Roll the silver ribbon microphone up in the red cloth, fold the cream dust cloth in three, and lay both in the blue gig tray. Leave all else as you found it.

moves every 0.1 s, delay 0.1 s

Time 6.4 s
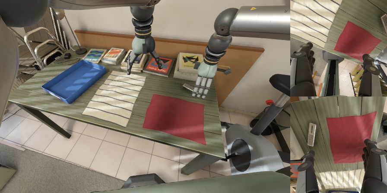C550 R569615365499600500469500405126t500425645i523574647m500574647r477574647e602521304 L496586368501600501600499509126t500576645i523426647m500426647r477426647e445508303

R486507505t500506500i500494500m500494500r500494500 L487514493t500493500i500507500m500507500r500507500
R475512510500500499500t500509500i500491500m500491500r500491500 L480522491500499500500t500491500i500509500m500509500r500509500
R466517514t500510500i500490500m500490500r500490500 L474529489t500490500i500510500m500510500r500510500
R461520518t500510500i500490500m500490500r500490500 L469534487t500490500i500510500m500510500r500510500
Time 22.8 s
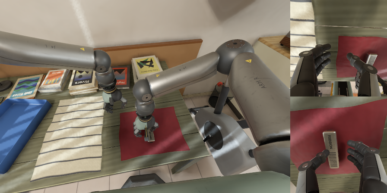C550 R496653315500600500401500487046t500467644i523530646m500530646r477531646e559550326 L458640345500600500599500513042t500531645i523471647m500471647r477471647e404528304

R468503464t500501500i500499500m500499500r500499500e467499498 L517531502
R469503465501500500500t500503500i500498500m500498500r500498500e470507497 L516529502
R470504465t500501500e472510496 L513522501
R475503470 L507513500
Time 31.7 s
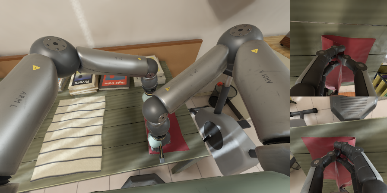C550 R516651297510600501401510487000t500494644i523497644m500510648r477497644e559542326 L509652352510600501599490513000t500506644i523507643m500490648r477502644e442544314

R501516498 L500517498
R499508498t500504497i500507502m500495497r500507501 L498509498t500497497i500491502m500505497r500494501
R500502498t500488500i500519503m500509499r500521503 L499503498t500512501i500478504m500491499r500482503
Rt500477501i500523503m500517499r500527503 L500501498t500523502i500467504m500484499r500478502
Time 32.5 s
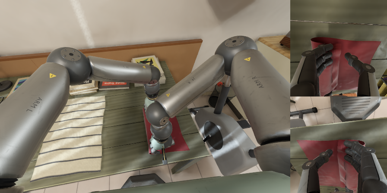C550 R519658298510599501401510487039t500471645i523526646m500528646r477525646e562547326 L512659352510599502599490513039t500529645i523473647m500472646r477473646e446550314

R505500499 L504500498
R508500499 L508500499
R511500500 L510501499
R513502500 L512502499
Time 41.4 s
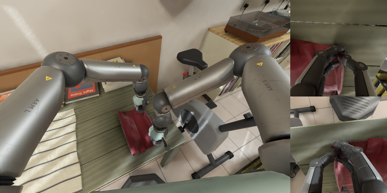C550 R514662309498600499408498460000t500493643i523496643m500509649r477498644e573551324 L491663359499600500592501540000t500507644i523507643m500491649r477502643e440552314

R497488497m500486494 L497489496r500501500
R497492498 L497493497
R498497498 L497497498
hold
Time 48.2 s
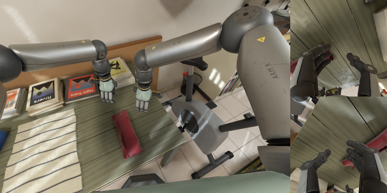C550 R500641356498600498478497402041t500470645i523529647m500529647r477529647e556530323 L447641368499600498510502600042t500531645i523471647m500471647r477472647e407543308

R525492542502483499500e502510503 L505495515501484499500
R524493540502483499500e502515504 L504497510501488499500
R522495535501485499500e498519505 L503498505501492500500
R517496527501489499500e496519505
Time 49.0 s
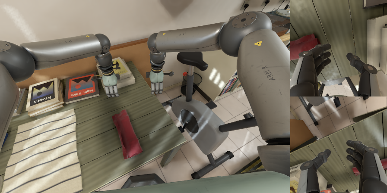C550 R514638380500600500510500401041t500470645i523529647m500529647r477529647e558533324 L450638374501600500490500599042t500531645i523471647m500471647r477472647e412544310

hold
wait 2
L499501497
hold
hold
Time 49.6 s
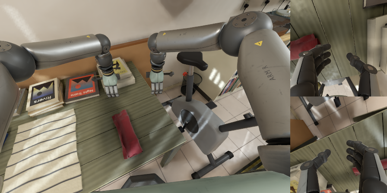C550 R514638380500600501510501401041t500470645i523529647m500529647r477529647e558533324 L450639374501600500490500599042t500531645i523471647m500471647r477472647e412544310

hold
B499502501
B497509505
B493519510
B489530514
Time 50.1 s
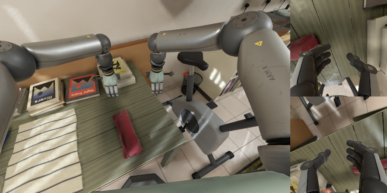C551 R513638379500600500510500401041t500470645i523529647m500529647r477529647e556533323 L449639374500600500490500599042t500531645i523471647m500471647r477472647e411544309

B486539519
B483547524
L498502496 B481552527
B479556528
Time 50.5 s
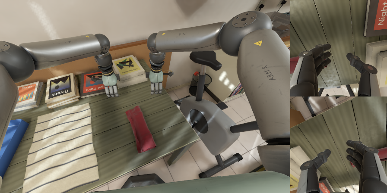C551 R513638379500600501510501401041t500470645i523529647m500529647r477529647e557533323 L449638374500600500490500599042t500531645i523471647m500471647r477472647e411544309

B478563529
R507497490 B477564531
R505495488500501500500 L504495486500500501500 B476561532
R504501491 B476558532
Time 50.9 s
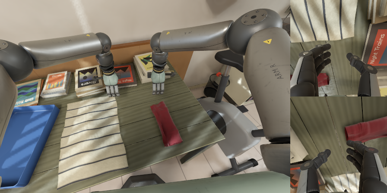C551 R518637377500600501510501400041t500470645i523529647m500529647r477529647e562531318 L452638373501600501487499599042t500531645i523471647m500471647r477472647e412542303

L509507486 B478555530
L509508487497504500500 B481552527
B484546524
R504502496 B486539520
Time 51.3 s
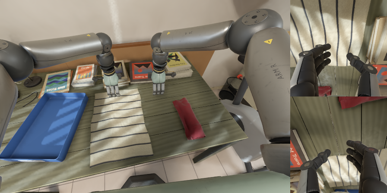C551 R518638376500600500510500400041t500470645i523529647m500529647r477529647e566532320 L454639372501600500489500599042t500531645i523471647m500471647r477472647e416543307

L505503490 B489529515
L508503489 B493520510
B497510506
hold
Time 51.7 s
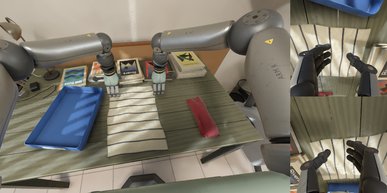C551 R518637377501600500510500400041t500470645i523529647m500529647r477529647e568532321 L454639372501600500489500599042t500531645i523471647m500471647r477472647e417543307

hold
hold
L500502491
hold
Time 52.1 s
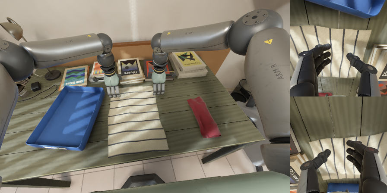C551 R518638376500600500510500400041t500470645i523529647m500529647r477529647e565532320 L453639371501600500489500599042t500531645i523471647m500471647r477472647e415543306

L503504489
hold
L505504489
hold
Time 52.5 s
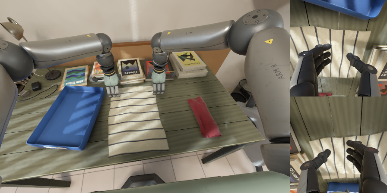C551 R518638376500600500510500400041t500470645i523529647m500529647r477529647e566532320 L453639372501600500489500599042t500531645i523471647m500471647r477472647e416543306

hold
R499509496 L500510490
R494520495498499500500 L496521489499501500500
R491528494 L493528488
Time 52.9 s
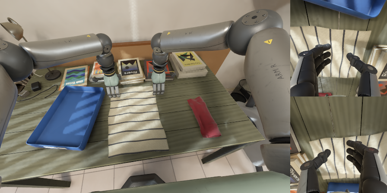C551 R517640376500600500510500400041t500470645i523529647m500529647r477529647e564535321 L453641371501600500489500599042t500531645i523471647m500471647r477472647e414545306

R491530495498499499500 L492529489
R493528494498499499500 L493528489499500501500
R495527493498498499500 L496528490
R498526492 L499526491499501500500
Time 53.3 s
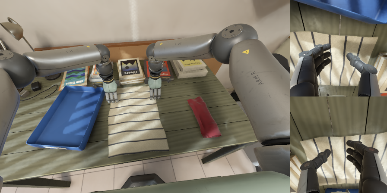C551 R513650376501600497511497401041t500470645i523529647m500529647r477529647e559541322 L449651369500600500488501599042t500531645i523471647m500471647r477472647e413550306

R500526491 L502525491
R501526490 L504524491
R501526490 L504524490
R501521489498499500500 L503519490
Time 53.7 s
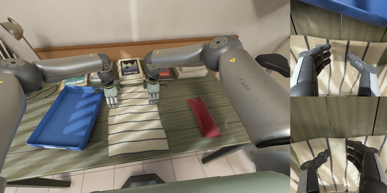C551 R512660376501600497512497401041t500470645i523529647m500529647r477529647e556548323 L448662369500600499488501599042t500531645i523471647m500471647r477472647e414556307

R502513489 L503513490
R502508489 L503509490499502500500r500499500
R501508488 L503508491
L503507491
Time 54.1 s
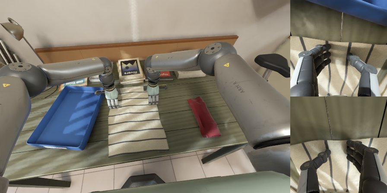C551 R511665377500600498512498401040t500470645i523529647m500529647r477529647e554552324 L448665370500600499489501599041t500531645i523472646m500472646r477473646e415558308

Li500498501r500498501
Rt500498501
Rt500497501 Lm500498501r500497501
hold
R502507487498499499500t500496501 L503506491498501500500
R502507488500499499500 L504506490496501500500i500497501r500496501
Rt500496501 Lt500500501i500497502m500497501
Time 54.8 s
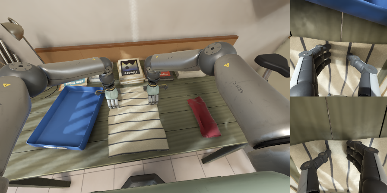C551 R512665377500600498511498401040t500471644i523529647m500529647r477529647e555552324 L448665370500600499489501599041t500531645i523472646m500472646r477472646e415558308

R502507488499499500500t500496501 Lr500497501
Rm500501500
Lm500499500
Rt500498500m500501500 Lt500500501i500501500m500501500
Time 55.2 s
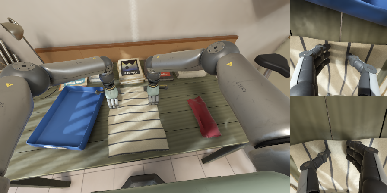C551 R511665377500600500512500401041t500469645i523528646m500528646r477528646e556551324 L448665370500600498488502599042t500529645i523471647m500470647r477469647e416558308

Rt500503500i500497500m500497500r500497500 Lt500496500i500505499m500505499r500505499
R501506489t500505500i500496500m500496500r500496500 L504506486t500495500i500507499m500506499r500506499
Ri500496500m500496500r500496500 L505505485t500495500m500506500
R502506488t500505500i500496500m500496500r500496500 Lt500495500i500505500m500505500r500505500
Rt500505500i500496500m500496500r500496500 L506506485t500495500i500505500m500505500r500505500
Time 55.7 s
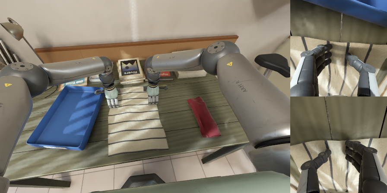C551 R511665377500600500512500401035t500472645i523525646m500525646r477525646e556551323 L448665370500600498488502599034t500526645i523476647m500475646r477474646e416558307

R502506487t500505500i500496501m500496501r500496501 L507506484t500495500i500505500m500505500
Rt500505500i500496500m500496500r500496500 L507505484t500495500i500505500m500505500r500505500
R501506488t500505500i500496500m500496500r500496500 L506505484t500495500i500505500m500505500r500505500
R501506488499499499500t500505500i500495500m500495500r500495500 L506506485t500496500i500505500m500505500
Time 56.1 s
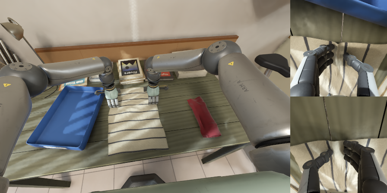C551 R512665376500600500512500401026t500476645i523520646m500520646r477520646e557551323 L448665369500600498488502599023t500521645i523481646m500480647r477479646e415558307

R501506488t500505500 L506506485t500496500i500505500m500505500r500505500
R501506489t500505500i500496500m500496500r500496500 Lt500496500i500505500m500505500r500505500
R501505490t500505500i500496500m500496500r500496500 L506506486i500504500m500505500
R501505490t500504500i500496500m500496500r500496500 L506505486498501500500t500497501i500504500m500505500r500505500
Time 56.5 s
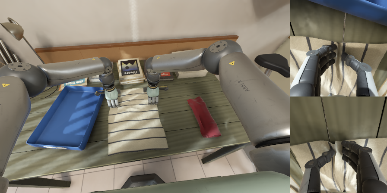C551 R511665375500600501512501401016t500482645i523516646m500515646r477515646e557550323 L448665368500600498488502599012t500516644i523487646m500486647r477485646e415558307

R501505490t500504500i500496500m500496500r500496500 Lt500497501i500504500m500505500r500504500
Rt500504500i500496500m500496500r500496500 L505506487t500496500i500504500m500505500r500504500
R502505491t500504501i500496501m500496501r500496501 L504506487t500496500i500504500m500505500r500505500
R502505491499501500500t500504500i500496500m500496500 L504505487t500501500i500504500m500506500r500505500
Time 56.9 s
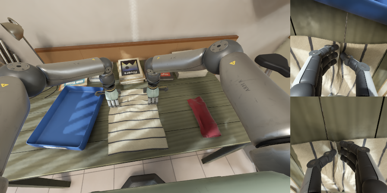C551 R511665374500600500512500401007t500486645i523511646m500511646r477510646e558550323 L449665367500600498487502599005t500513645i523492646m500491647r477490646e414558307

R502505491t500505500i500495500m500495500r500496500 L504505487i500504500m500506499r500505500
Rt500505500i500495500m500495500r500495500 Li500505500m500506499r500505500
Rt500501500i500495500m500495500r500495500 L504506489t500499500i500505500m500506499r500505500
R502506493i500495500m500499499r500495500 Lt500499500i500501500m500503499r500503500
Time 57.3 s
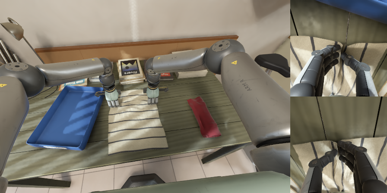C551 R511665373500600501511501401001t500489645i523506647m500508647r477506647e559550323 L449665366500600498488502599003t500515645i523496647m500495647r477495647e413558307

Rt500505498i500499499m500497498r500498499 Lt500493498i500502499m500504498r500503499
Rt500511496i500497498m500494498r500497498 Lt500487495i500504498m500507497r500505497
R502504494t500516493i500495497m500491497r500494497 L504504490t500483493i500506497m500510496r500507496
R502501493t500517492m500490496r500494497 L503501490
